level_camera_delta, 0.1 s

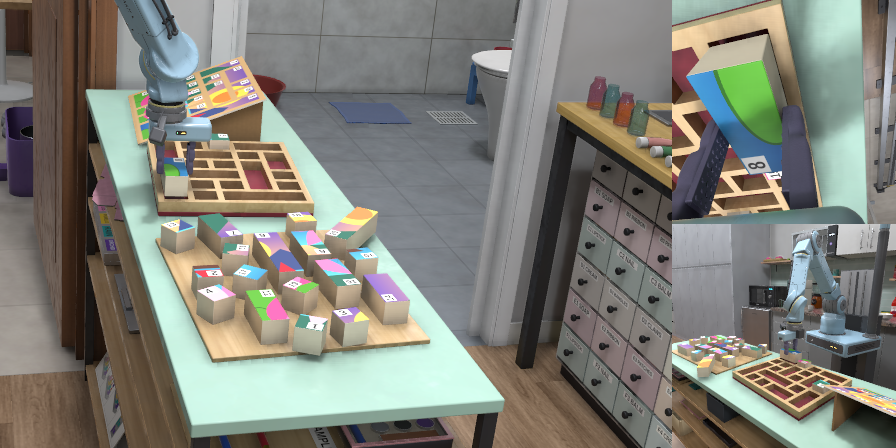R -233 693 1843, -1 100 0, -98 -1 -21, 38. Base. Camera 763, 4 39 92, 100 -10 0

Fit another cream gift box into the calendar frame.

R500501500500500500494 B500500500
